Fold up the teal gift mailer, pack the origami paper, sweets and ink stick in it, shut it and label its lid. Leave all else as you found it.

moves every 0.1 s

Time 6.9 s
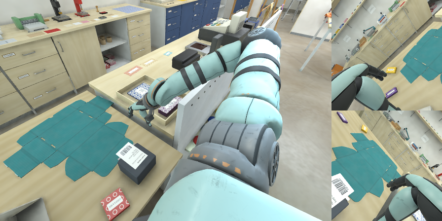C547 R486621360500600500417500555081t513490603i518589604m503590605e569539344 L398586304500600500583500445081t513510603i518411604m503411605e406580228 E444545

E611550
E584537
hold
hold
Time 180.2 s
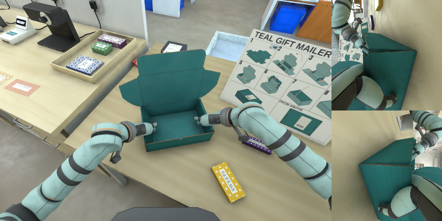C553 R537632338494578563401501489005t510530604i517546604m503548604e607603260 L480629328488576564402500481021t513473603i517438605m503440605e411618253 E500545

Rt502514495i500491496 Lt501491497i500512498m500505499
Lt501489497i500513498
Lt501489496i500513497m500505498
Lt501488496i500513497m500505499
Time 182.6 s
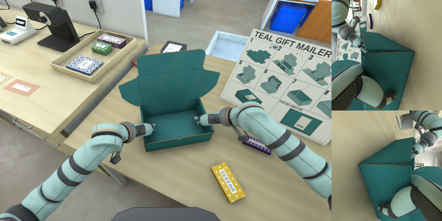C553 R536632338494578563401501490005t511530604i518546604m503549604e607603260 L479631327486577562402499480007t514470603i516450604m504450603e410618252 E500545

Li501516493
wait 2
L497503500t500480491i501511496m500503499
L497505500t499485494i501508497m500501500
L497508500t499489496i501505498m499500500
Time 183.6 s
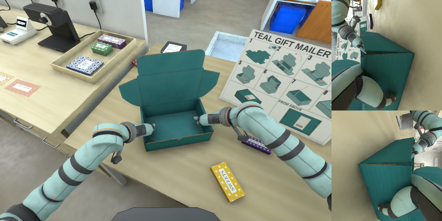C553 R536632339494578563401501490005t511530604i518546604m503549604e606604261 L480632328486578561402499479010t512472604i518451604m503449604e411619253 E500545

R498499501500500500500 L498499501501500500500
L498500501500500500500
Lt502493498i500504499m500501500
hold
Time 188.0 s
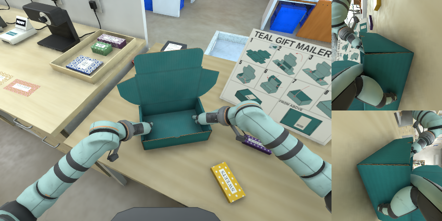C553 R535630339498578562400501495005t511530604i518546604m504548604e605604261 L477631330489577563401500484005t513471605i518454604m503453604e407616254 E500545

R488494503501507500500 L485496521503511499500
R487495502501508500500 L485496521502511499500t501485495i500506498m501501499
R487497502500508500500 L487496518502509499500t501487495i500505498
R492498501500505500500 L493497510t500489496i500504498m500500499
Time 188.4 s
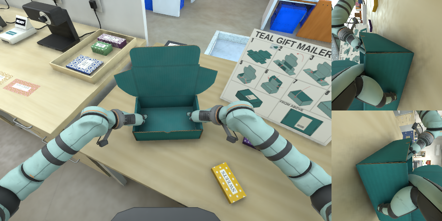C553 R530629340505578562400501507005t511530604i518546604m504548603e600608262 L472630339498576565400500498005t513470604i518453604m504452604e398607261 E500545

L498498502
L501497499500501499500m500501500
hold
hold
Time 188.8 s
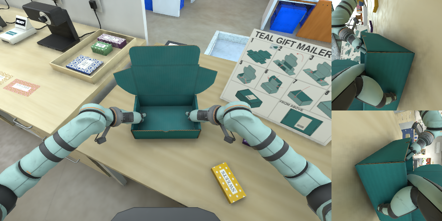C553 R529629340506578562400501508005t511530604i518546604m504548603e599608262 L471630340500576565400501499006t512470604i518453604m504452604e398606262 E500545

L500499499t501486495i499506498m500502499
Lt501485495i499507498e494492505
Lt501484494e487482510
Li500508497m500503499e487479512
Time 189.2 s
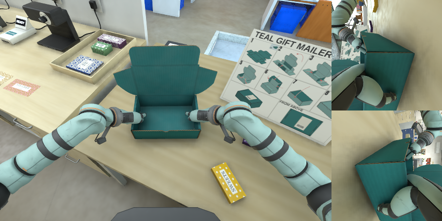C553 R529629340506578562400501508005t511530604i518546604m504548603e599608262 L471630340500575566400501499005t512470604i517453604m504452604e395602264 E500545

hold
hold
Rt503514495m500499499 Lt500489496i500504498m500501499
B502503493
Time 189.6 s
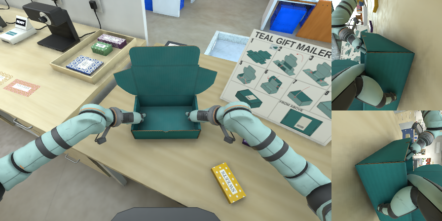C553 R529629340506578562400501508005t512530604i518546604m504548603e599608262 L471630340500576565400501499005t512470604i518453604m504452604e393600265 E500545

Lm500501500 B505509481
B508515468
B511521455
B514526444
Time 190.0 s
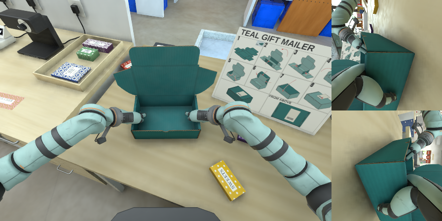C553 R529629341506578562400501508005t512530604i518546604m504549603e599608264 L471630340500576565400501499005t512470604i518453604m503452604e393600263 E500545

Lt500487496i499506498m500502499 B516530436
Lt501485495i499507498 B517532431
Lt501484494m500503498 B518532429
Lt500489496i500504498m500501499 B518532430
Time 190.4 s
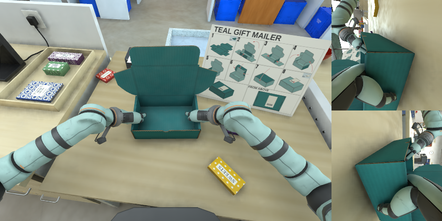C553 R530629340506578562400501508005t512530604i518546604m504549603e600608264 L471630340500576565400501499005t512470604i518453604m503452604e394600262 E500545

B517530434
B515527441
B513523451
Lt500487496i499505499m500502500 B510518462
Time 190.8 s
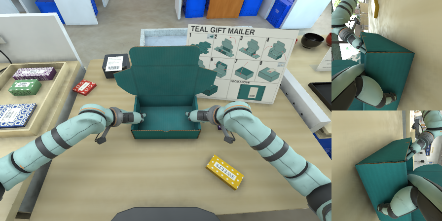C553 R530629340506578562400501508005t512530604i518546604m504549603e600608263 L472630340500576565400501499006t512470604i518453604m503452604e394599263 E500545

Lt500488496 B506512475
Lt500486495i499506498m500502499 B502505489
Lt500488496i500505498
hold
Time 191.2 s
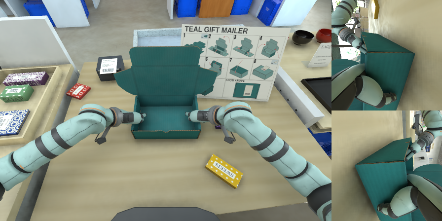C553 R530629340506578562400501508005t512530604i518546604m504549603e600608262 L471630340500576565400501499005t512470604i517453604m503452604e393599265 E500545

Lt500486495i500506498
Ri499490496m499499500 Lt500489496i500505498
Lm500501500
hold
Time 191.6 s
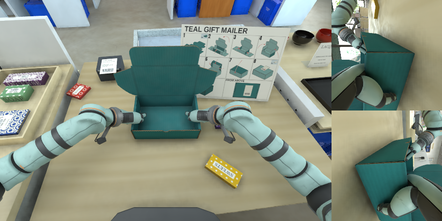C553 R529629340506578562400501508005t512530604i519546604m504549603e599608262 L471630340500576565400501499005t512470604i518453604m503452604e393599265 E500545

hold
R500503498 L499502498499500501500
R499507497 L498506497499499501500t500487496m500502499
R499506498 L499506498t500488496
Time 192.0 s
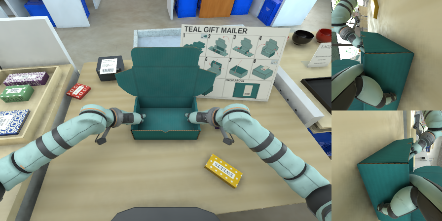C553 R529631340506578562400501508005t512530604i519546604m503549603e599609261 L471631339499577564400500498005t512470604i518453604m503452604e393600265 E500545

R499504499 L499506498t500487496i499506498
Lt501485495i499507498m501503499
L499505498t501484494i499507497
hold
Lt503483494i500507497
Rt501511497i499492497 Lt502487496i500505498m500502499
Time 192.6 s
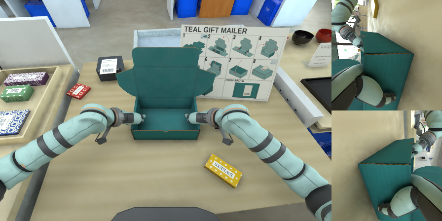C553 R529632340506579562400501508007t511528605i518547604m503549604e598609262 L471632340498578562400500497007t512471605i517453605m504452604e393599266 E500545

Rt500504499i499497499m500499500 Lt501496499i500502500m500501500
Rt500499500i500501500m500501500 Lt500501500i500499500m500499500
R500500500t500499500m500502500 Lt500501500i500499500m500498500
Rt501498500i501502500m500503500 Lt500502500i500498500m500498500
Rt501498500i500503500m500503500 L498504499t500502500i500497500m500497500
Rt501494499i500507500m500506500 Lt500506499i500494500m500494500
Rt501494500i499508501m500506501 Lt501507500i500493501m500493501
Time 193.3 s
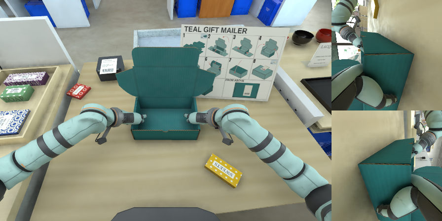C553 R529632340506579561400501508013t512526605i519550604m503552604e598609262 L471632340498578562400500497013t511474605i517449604m504448604e393599266 E500545

Ri499507501 Lt501505500i500493501
hold
Rm500501501 Lm500498500
Ri500501500m500501501
Ri500501500
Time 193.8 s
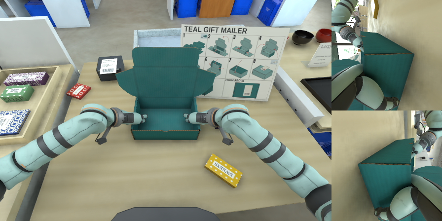C553 R529632340506579561400501508024t512521605i518557605m503558605e598609262 L471632340498578562400500497024t512479605i517442605m504442605e393600266 E500545

hold
hold
R500488499 L498491499
R500474499t500498500i500502500m500502500 L498477499t501502500i500498500m500498500
R500461500t500497500i500503500m500503500 L500465499t501508500i500492500m500492500
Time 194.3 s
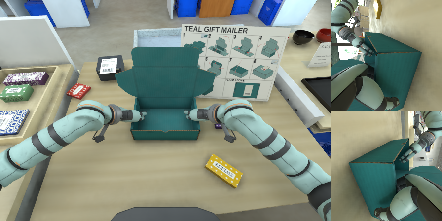C553 R529625340506578562400501508026t512520605i518559605m503559605e600607263 L471625339499577564400500498026t513480605i517442605m504441605e392597266 E500545

R502455498 L499460498501500500500t500513500i500487500m500487500
R514462495495499501500e515477513 L492463497499497500500t500517500i500483500m500483500
R526472493490497501500e522473507 L482470496498493499500t500519500i500482500m500482500
R534482491486496501500e527471501 L472481494497490499500t500519499i500484500m500482500
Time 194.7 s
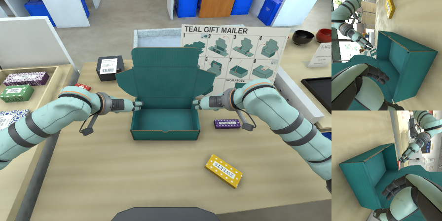C553 R537610337504584554400501505030t512518605i518561605m503561605e607597268 L465611338494578562400501490065t513499605i517422606m504422605e387589269 E500545

R538490490484496501500 L464492493496487499500t500515498i500488499m500486500
R533494491487496501500 L460496493495485499500i500492498
R525495494490497501500 L460496495494485499500e484488481
R514497496494499501500 L462497504494485499500
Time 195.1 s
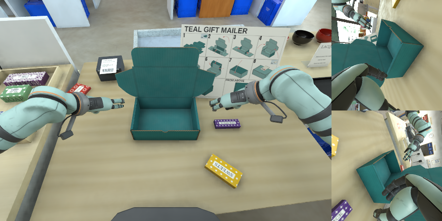C553 R549608334500592539400500500030t512518605i518561605m503561605e617587266 L447609336483583553405501469081t513510603i517414605m504411605e378583260 E500545

L465498515495485498500
R501500500 L467499523495485498500
L469498527495485498500
L470498528496485498500
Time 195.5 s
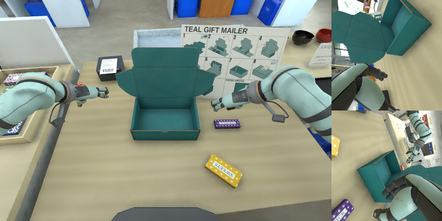C553 R550608334500593538400500500030t512518605i518561605m503561605e617586266 L432609346476588541415501448081t513511603i517414605m504411605e377579260 E500545

L471498528496485498500
L471497528496485497500
L470497528496485497500
L470498528497485497500
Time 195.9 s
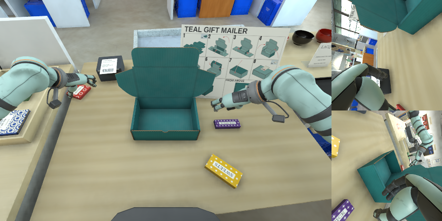C553 R550608334500593538400500500030t512518605i518561605m503561605e617586266 L418609359472592528429500429081t513511603i517414605m504411605e379577266 E500545

L470498528498485496500
L470497528498486496500
L470497528497486497500
L470498528497485497500
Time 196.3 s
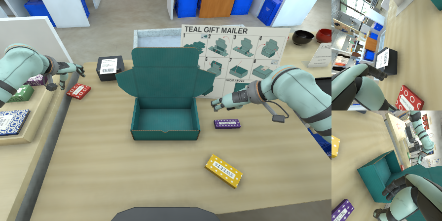C553 R550608334500593538400500500030t512518605i518561605m503561605e618586265 L404609371473595517447500415081t513511603i517414605m504411605e383576274 E500545

L471499528498485496500
L475505525499487497500
L480513519499490498500
L489519510500494499500
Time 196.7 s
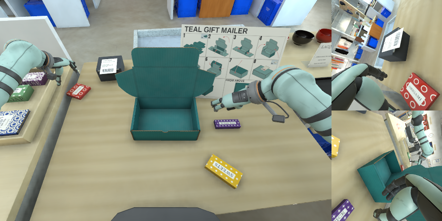C553 R550608334500593538400500500030t512518605i518561605m503561605e617586265 L394613381477597509463500407081t513511603i517414605m504411605e391575283 E500545

L497521503
L500513499
hold
L501499499
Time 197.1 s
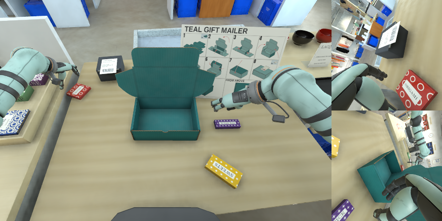C553 R550608334500593538400500500030t512518605i518561605m503561605e618586265 L393618382476597510464500407081t513511603i517414605m504411605e392577283 E500545

hold
hold
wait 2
R501499498 L501498498
hold
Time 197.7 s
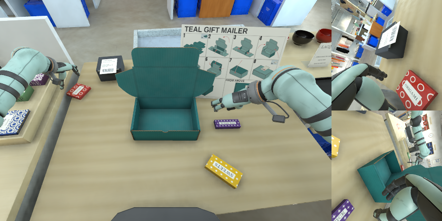C553 R550608333500593538400500500030t512518605i518561605m503561605e618586265 L394618382476597510463500407081t513511603i517414605m504411605e392577283 E500545

hold
hold
hold
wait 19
L502509499499500500500
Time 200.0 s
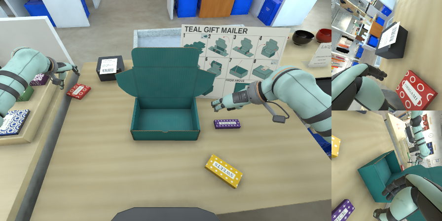C553 R550608333500593538400500500030t512518605i518561605m503561605e618586265 L394619382476597510463500407081t512511603i517412605m504411605e392577283 E500545

L503520500
L502526500
L501527500
L501523499
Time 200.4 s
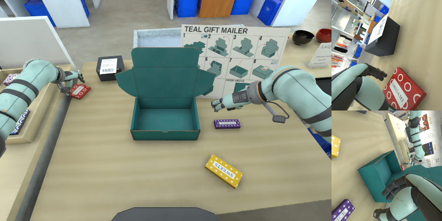C553 R550608333500593538400500500030t512518605i518561605m503561605e618586265 L395631382476597509463499407081t513511603i517412605m504411605e396581284 E500545

L501517498
L500508498
hold
L500499499
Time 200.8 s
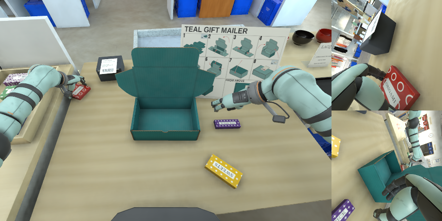C553 R550608333500593538400500500030t512518605i518561605m503561605e618586265 L395635382476597509463500407081t513511603i517412605m504411605e398583284 E500545

Lt500492502i500503501m500502500
Lt500490502i500505501m500505500
Lt500491501i500505501
Lt500498501i500499500m500505500
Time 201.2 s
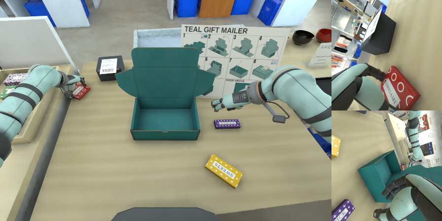C553 R550608333500593538400500500030t512518605i518561605m503561605e618586265 L395635382476597509463500407079t512506604i517415605m504415605e398583285 E500545

Lm500505500
Lm500505500
Lt500494501i500501500m500501500
Lt500486502i500506501m500502500
Lt501479502i500511502m500505500
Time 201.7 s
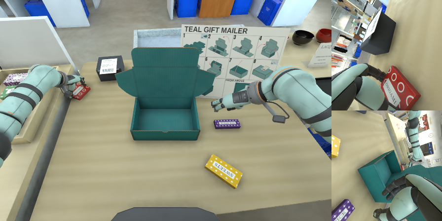C553 R550608333500593538400500500030t512518605i518561605m503561605e618586265 L394635382476597509463500407078t512506604i517415606m504417605e398583285 E500545

Lt501477502i500512502m500507500
hold
L501498498
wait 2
L500499499
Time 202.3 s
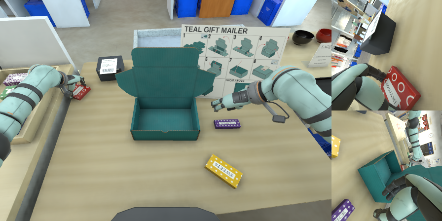C553 R550608333500593538400500500030t512518605i518561605m503561605e618586265 L395635382476597509464500407076t513506604i517416606m504418605e398583284 E500545

hold
hold
L504498499
L509497500
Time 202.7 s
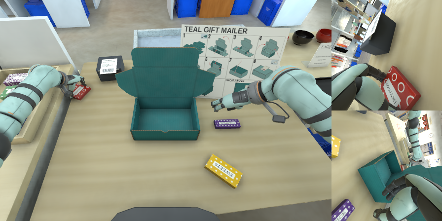C553 R550608333500593538400500500030t512518605i518561605m503561605e618586265 L395635382476597509464500407076t513506604i517416606m504418605e398583285 E500545

L513496500
L516493500
L516483500
L514471500
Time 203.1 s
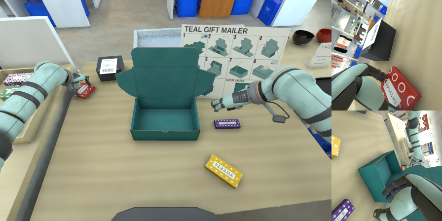C553 R550608333500593538400500500030t512518605i518561605m503561605e618586265 L402632383476597509464500407076t513506604i517416606m504418605e398583285 E500545

L512459500
L511452498
L513459487500505500500
L517472475500511500500
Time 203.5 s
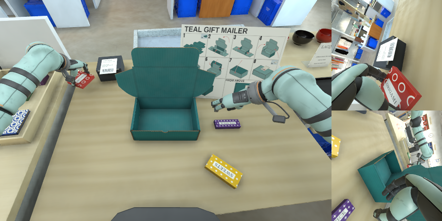C553 R550608333500593538400500500030t512518605i518561605m503561605e618586265 L407614381476596510461500408076t513506604i517416606m504418605e393578284 E500545

L519484465499515499500
L519492460499517499500
L520496458499518499500
L523496458499518499500
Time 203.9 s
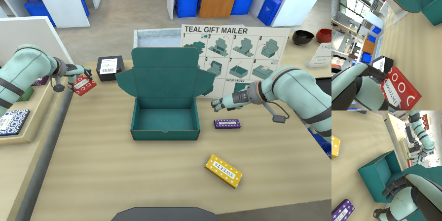C553 R550608333500593538400500500030t512518605i518561605m503561605e618586265 L416610365479596516439500420076t513506604i518416606m504418605e384578273 E500545

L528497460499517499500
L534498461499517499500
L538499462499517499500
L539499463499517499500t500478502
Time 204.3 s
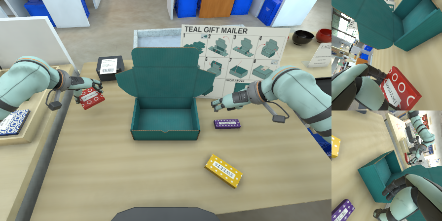C553 R550608334500593538400500500030t512518605i518561605m503561605e618586265 L431609348484596521421500439076t513506604i518416606m504418605e379578266 E500545

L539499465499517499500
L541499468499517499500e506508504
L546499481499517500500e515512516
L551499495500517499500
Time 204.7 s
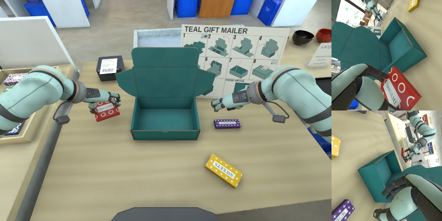C553 R550608334500593538400500500030t512518605i518561605m503561605e618586266 L450609336489597524408499461076t512506604i518416606m504418605e382581268 E500545

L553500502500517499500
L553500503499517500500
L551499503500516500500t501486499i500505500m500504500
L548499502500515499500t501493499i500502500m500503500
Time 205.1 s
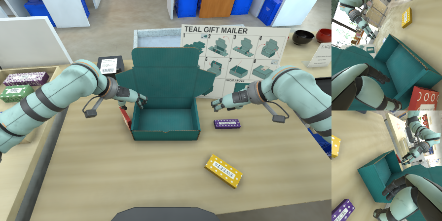C553 R550608333500593538400500500030t512518605i518561605m503561605e617586265 L473610337495597525401499485046t513485606i517429608m504423605e396584282 E500545

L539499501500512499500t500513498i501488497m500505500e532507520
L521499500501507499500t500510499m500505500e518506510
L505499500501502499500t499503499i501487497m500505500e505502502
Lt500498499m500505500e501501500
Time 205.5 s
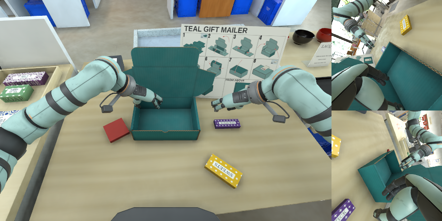C553 R550608333500593538400500500030t512518605i518561605m503561605e617586265 L484610338499597525400500497053t513491605i518422607m504429605e404586287 E500545

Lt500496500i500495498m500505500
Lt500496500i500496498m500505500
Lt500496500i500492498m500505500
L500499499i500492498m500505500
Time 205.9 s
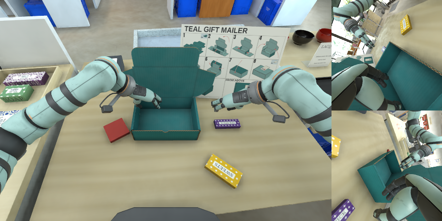C553 R550608333500593538400500500030t512518605i518561605m503561605e617586265 L484610338499597526400500497046t513486605i518420607m504435605e404586287 E500545

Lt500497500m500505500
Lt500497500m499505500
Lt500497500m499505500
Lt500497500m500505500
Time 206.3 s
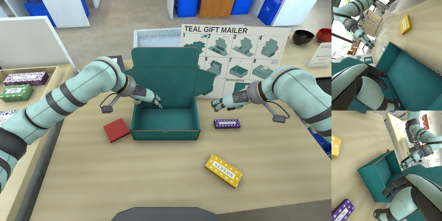C553 R550608333500593538400500500030t512518605i518561605m503561605e618586265 L484610338499597526400500497044t513483605i518413605m503440605e404586287 E500545

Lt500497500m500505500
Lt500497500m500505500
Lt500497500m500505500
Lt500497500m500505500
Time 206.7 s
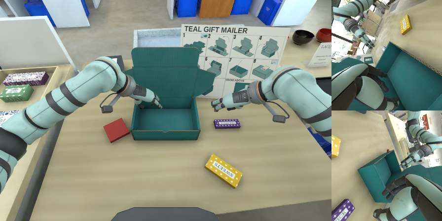C553 R550608333500593538400500500030t512518605i518561605m503561605e617586265 L484610338499597526400500497038t513480605i518413605m503446605e404586287 E500545

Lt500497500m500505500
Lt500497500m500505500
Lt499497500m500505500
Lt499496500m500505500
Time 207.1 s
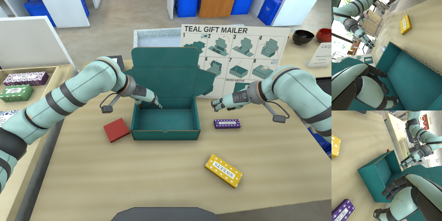C553 R550608333500593538400500500030t512518605i518561605m503561605e617586265 L484610338499597526400500497032t513477605i518413605m503452605e404586287 E500545

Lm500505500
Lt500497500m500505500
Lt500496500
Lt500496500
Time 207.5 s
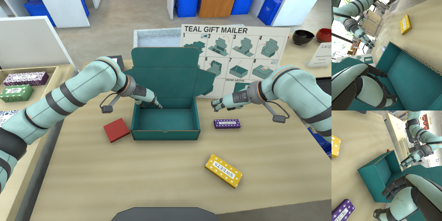C553 R550608333500593538400500500030t512518605i518561605m503561605e617586265 L484610338499597526400500497025t513473605i518413605m503458606e404586287 E500545

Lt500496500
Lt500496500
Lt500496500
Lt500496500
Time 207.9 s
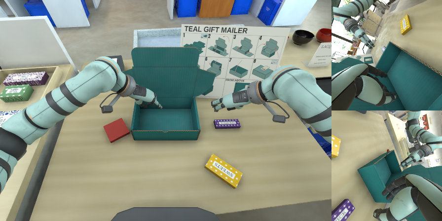C553 R550608333500593538400500500030t512518605i518561605m503561605e617586265 L484610338499597526400500497020t513469605i518413605m503459606e404586287 E500545

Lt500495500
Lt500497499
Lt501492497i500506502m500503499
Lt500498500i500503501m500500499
